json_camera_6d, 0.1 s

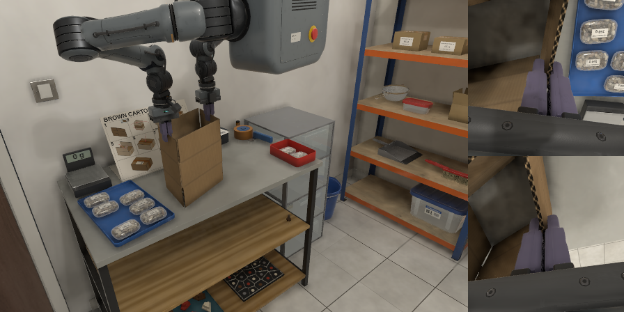R -105 -164 1366, 3 90 44, 84 -26 47, 7. L -247 -68 1181, 3 90 44, -84 26 -47, 7. Base. Camera 714, -3 -90 -44
{"right": {"position": [-0.105, -0.164, 1.366], "rotation": [-0.537, -0.353, 0.767, 0.843, -0.261, 0.470], "gripper": 0.007}, "left": {"position": [-0.247, -0.068, 1.181], "rotation": [0.540, 0.356, -0.762, -0.841, 0.264, -0.473], "gripper": 0.007}, "base": [0.000, 0.000, 0.000]}

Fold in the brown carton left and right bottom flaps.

{"right": {"position": [-0.104, -0.165, 1.366], "rotation": [-0.536, -0.353, 0.767, 0.844, -0.261, 0.469], "gripper": 0.000}, "left": {"position": [-0.248, -0.069, 1.182], "rotation": [0.540, 0.356, -0.763, -0.841, 0.264, -0.472], "gripper": 0.001}, "base": [0.000, 0.000, 0.000]}
